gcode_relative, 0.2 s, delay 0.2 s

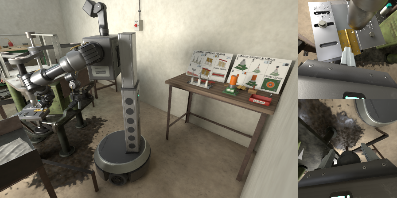R 418 -70 641, 8 12 -99, -86 51 -1, 81. L 651 57 676, 62 -17 -77, -26 -96 0, 0. Base. Camera -327 1132 1330, 5 -90 -44, -100 -6 0

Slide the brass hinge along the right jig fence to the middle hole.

T2 G91 G1 X1.3 Y0.1 Z-2.8
